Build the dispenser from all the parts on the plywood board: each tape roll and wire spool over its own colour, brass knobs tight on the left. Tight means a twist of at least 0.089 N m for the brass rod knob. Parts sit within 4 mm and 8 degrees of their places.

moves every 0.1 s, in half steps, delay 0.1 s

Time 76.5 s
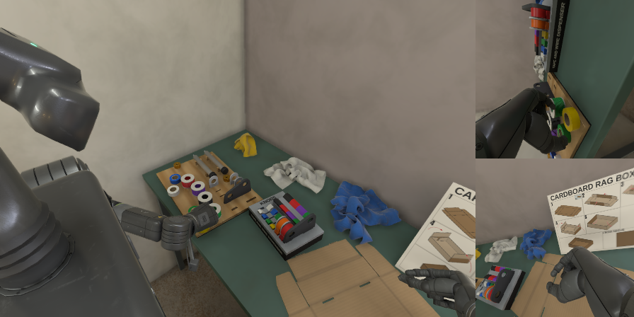C537 R593632322447562558584526548004t515533624i516560625m506544574r490540566l479539560e553623222 L468671392467571563412500453038t515490624i515417626m506457574r490459566l478461559e389635378

L500538500
L500524500
hold
hold
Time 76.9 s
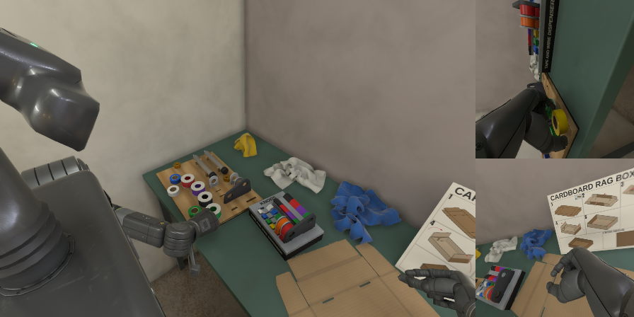C537 R593632322447562558584526548004t515533624i516560625m506544574r490540566l479539560e553623222 L469676391467571563412500453038t515490624i515417626m506457574r490459566l478461559e389635377

hold
Lt500495500i500503500
hold
Li500503500
Lt500496500i500505500
hold
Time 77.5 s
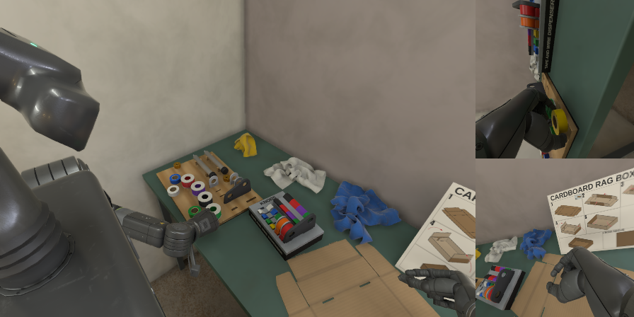C537 R593632322447562558584526548004t515533624i516560625m506544574r490540566l479539560e553623222 L469676391467571563412500453033t515486624i515420626m506457574r490459566l478461559e389635377

Lt500496500i500506500
Lt501500500i500502500
Lt501494499i501508498m500500499r500500499
Lt501487498i501514497m500500497r500500497l501499498
Lt501482497i502517497
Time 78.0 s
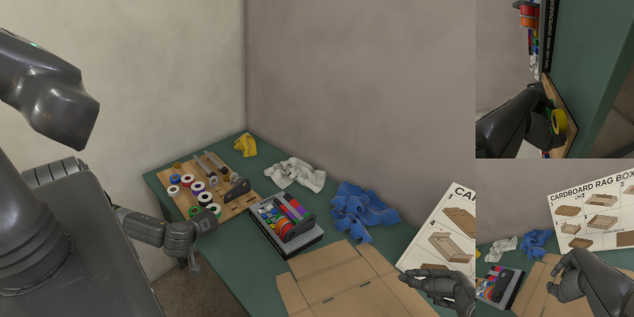C537 R593632322447562558584526548004t515533624i516560625m506544574r490540566l479539560e553623222 L469676391467571563412500453029t515484624i515424625m506457574r490459566l478461559e389635377

L500488500m500500497r500500497l501499497
L504466500t501481497i502517497m500500497r499500497
L522440500496500498500t501482497m500500497l500500498
L548418502490500494500m500500497r500500497l500500498
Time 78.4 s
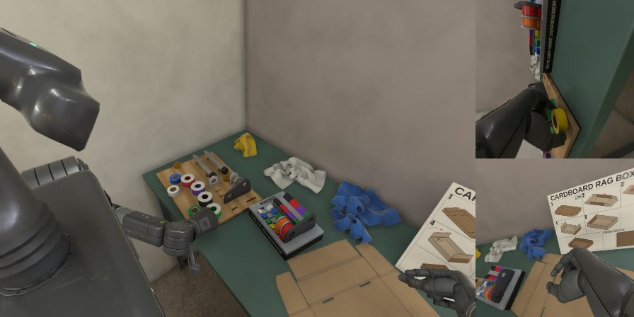C537 R593632322447562558584526548004t515533624i516560625m506544574r490540566l479539560e553623222 L469672391467571562412500453027t515483624i515425625m506456570r490459562l479460556e390635377

L578414504480502486500
L602426504468504476500m500500497r500499497l500499498e584518520
L612446506456504470500e580514516
L612466508450506466500m500500497r500499497l500499498e568512508
